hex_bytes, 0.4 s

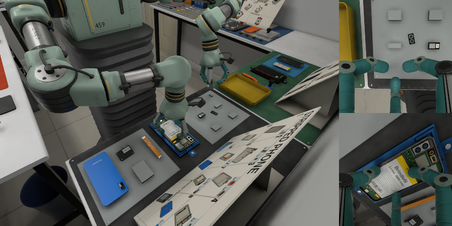R 17 486 417, -1 100 1, -38 0 -93, 56, tips 0 -38 146, 28 16 145, -32 21 147. L 188 427 605, 22 95 -23, -37 -14 -92, 26, tips 0 21 133, 18 -11 132, -18 -10 133. Base. Camera 517, 1 70 72, 100 -1 0

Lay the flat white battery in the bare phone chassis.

80080080080080080073B80074880D8B486781A73F871819800800800800800800D0F800800800800800800800800800800800800
